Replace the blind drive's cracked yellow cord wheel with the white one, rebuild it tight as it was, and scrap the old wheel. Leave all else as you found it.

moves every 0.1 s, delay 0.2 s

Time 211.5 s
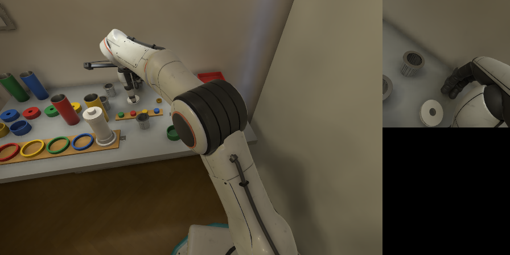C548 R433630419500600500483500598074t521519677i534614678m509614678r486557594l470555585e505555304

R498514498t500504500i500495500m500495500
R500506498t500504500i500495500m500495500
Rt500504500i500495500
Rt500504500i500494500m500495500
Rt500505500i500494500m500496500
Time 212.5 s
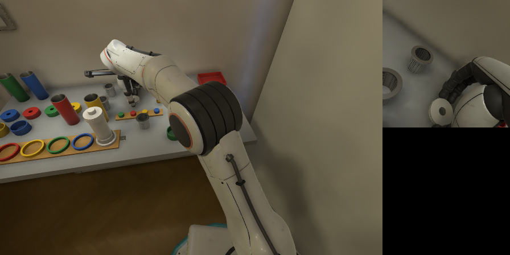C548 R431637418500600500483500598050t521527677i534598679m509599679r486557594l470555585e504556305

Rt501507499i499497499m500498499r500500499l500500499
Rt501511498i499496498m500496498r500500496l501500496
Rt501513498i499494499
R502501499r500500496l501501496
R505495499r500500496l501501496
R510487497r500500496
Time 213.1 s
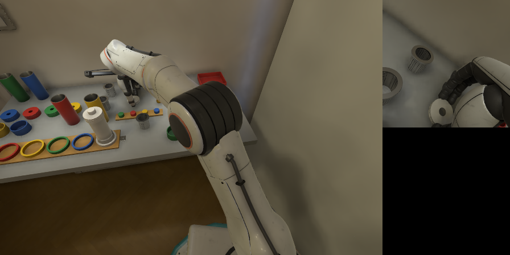C548 R431637418500600499482501598048t521528677i534597678m509598678r486557590l470556580e504556305

R521475494r500501496l500501497
R532468490r499501496l500501497
R539465489
R541465488r499501496l500501497
R543464488
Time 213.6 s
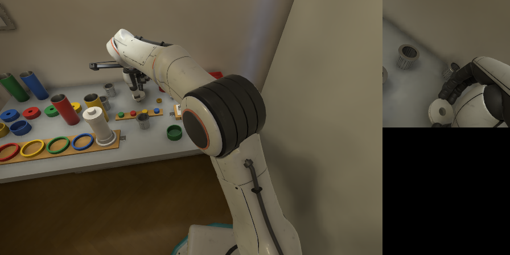C548 R446623414500600500483500598048t521528676i534597678m509598678r486557583l470558575e513547297

R543465487
R543465488r500502499l500501499
R543465488
R544464487
R543465487r500502499
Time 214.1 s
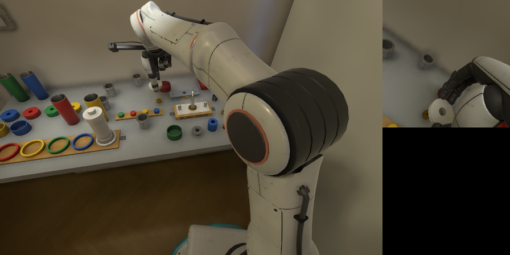C548 R466606409500600501483499598048t521528676i534597678m509598678r486559580l469559573e526538284

R544466488
R545469487
R543480488
R540493489
R531512491
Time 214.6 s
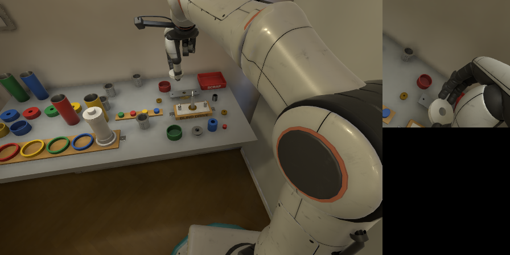C548 R489591402500600501483499598048t521528676i534597678m509598678r486561580l469559572e535534272

R523527494
R514540497
R506543498
R502538499
R501526499
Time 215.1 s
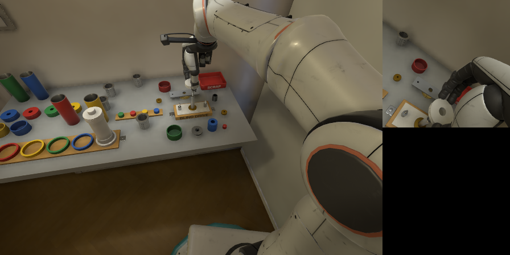C548 R500608400500600499483501598048t521528676i534597678m509598678r486561580l469559572e537533268

R501511499
hold
hold
hold
hold
R501500500
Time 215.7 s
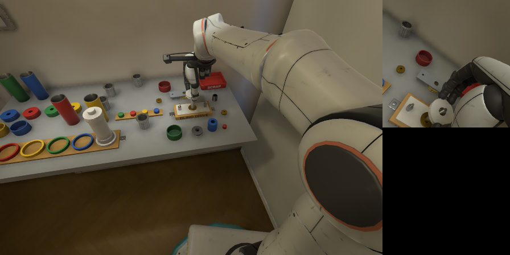C548 R500613400500600500483500598048t521528676i534597678m509598678r486561580l469559572e537533268

R501501500
R501503500
R501506499
R501511499
R501517499
R501524500
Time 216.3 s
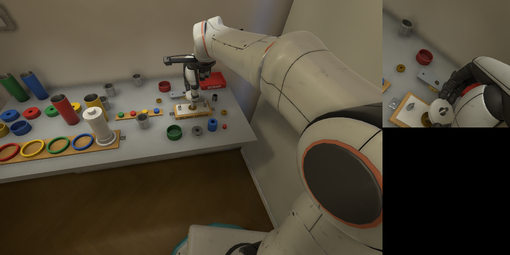C548 R500618400500600500483500598048t521528676i534597678m509598678r486561580l469559572e537533269

R501529500
R501526499
R501517499
R501507499
R501502499
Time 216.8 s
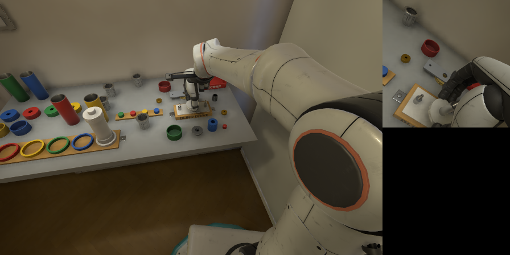C548 R500629400500600499483501598048t521528676i534597678m509598678r486561580l469559572e536534272

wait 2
R500499500t500506499i500497499m500498499
Rt500499500i500499500m500499500
Ri500501500m500501500
R501499499t500499500i500502500m500502500
Rt500499500i500503500m500503500
